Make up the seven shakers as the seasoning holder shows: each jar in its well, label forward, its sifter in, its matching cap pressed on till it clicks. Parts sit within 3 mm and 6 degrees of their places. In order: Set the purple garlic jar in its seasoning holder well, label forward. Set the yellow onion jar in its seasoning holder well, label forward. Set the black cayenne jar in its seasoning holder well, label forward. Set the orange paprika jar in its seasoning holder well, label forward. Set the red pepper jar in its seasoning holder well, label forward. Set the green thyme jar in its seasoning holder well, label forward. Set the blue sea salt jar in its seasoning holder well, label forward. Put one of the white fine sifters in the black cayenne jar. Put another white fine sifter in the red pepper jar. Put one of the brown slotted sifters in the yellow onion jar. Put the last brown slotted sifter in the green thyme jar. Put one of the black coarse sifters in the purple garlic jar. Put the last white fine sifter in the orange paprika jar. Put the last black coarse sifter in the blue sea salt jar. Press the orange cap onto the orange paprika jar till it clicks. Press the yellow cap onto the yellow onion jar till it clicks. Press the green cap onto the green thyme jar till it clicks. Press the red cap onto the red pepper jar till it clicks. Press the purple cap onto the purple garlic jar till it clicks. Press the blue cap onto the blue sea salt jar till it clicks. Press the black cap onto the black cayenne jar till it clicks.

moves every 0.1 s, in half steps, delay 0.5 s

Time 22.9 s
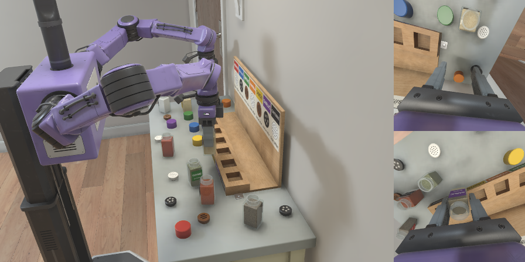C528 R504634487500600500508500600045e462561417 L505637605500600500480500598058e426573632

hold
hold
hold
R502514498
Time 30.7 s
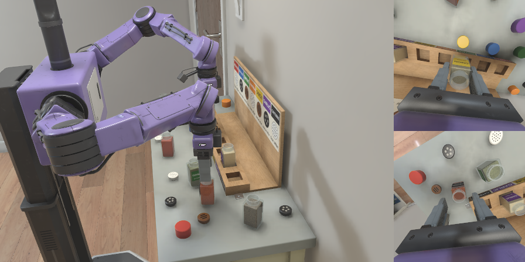C528 R498637448500600500508500600058e439575388 L504630529499600501485499599045e452561593

L510516477
L504508494500502500500
hold
L500500502
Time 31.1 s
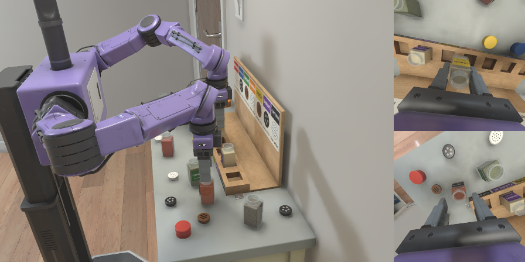C528 R498637448500600500508500600058e439575388 L511633509499600501486499599045e458566573

hold
L500502502
L500514502
L500528502
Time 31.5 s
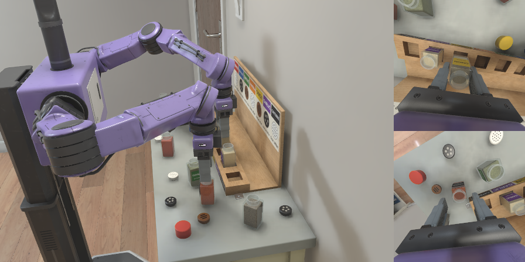C528 R498637448500600500508500600058e439575388 L513636502500600500486500599045e459570565

L500536502
L500536502
L500534500
L500532500
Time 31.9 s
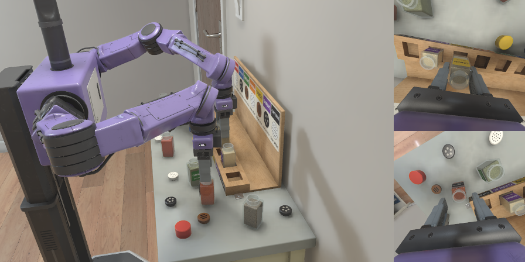C528 R498637448500600500508500600058e439575388 L513636502500600500487500599045e459570565

L500530500
L500526502e504516504
L498516500e504512504
L498506500
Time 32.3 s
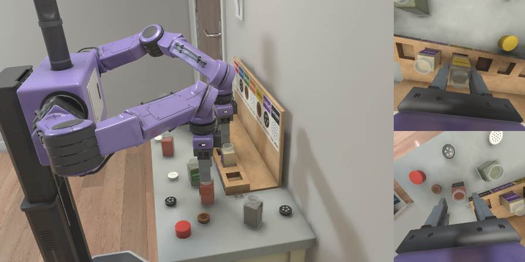C528 R498637448500600500508500600058e439575388 L513642502500600500487500599045e460573565

hold
hold
hold
R500526500
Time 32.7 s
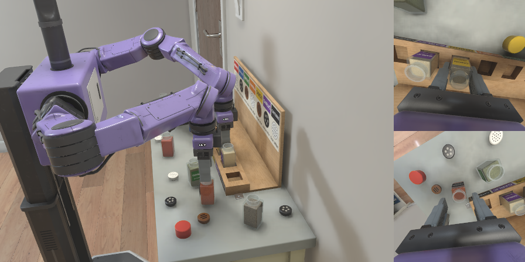C528 R498637448500600500508500600058e439575388 L513648502500600501487499599045e461575565

R502552498500498502500
R500570498
R500566498
R500550500
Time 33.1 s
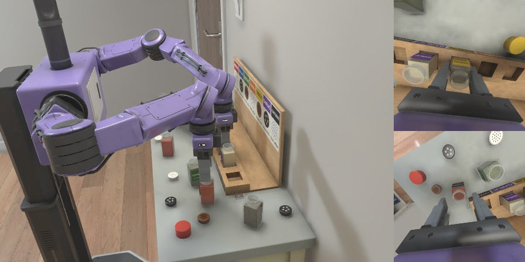C528 R497637448500600500508500600058e439575388 L513649502500600500487500599045e461576565

R500532500
R500516500
hold
hold
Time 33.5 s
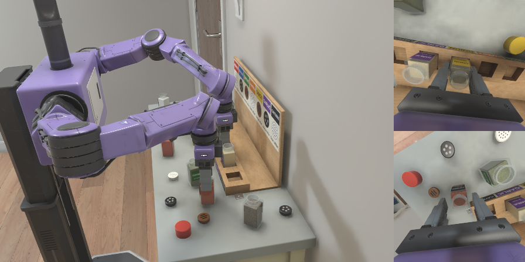C528 R498646447499600500507500600058e440577388 L513649502500600500487500599045e461576565

R500500502500500498460 L500502500500500500513
R500500502500500498460e498510496
R500500500500500500460e498510496
R500500500500500500490e500508498
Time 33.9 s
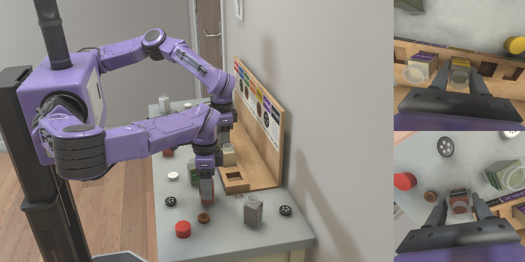C528 R498652447499600500507500600058e441578388 L513649502500600500487500599045e461576565

R500496500500500500490e500500500 L500496500
R502482502500500500490e498492500 L500478500
R506462506 L500454500
R517438515500496500500 L500420502
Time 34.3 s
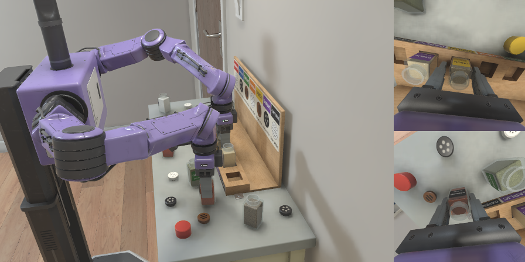C528 R498652447500600500507500600045e441579388 L513649502500600500487500599058e461576565

R530422530500490500500 L496398502500502500500
R551424547500484500500 L488398505500512500500e485456511
R566438559500480500500 L478412508500522500500e487464521
R577464567500478500500 L471436510500534500500
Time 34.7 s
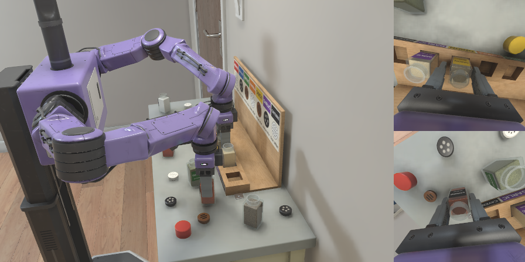C528 R498650447500600500507500600045e441579388 L513647502500600500487500599058e461576565

R575484567500478498500 L465454511500540500500
R558504552502482498500e552498554 L461470511500542500500
R536514534502488498500e534510534 L459480509500544502500
R517514515 L459488509500544502500
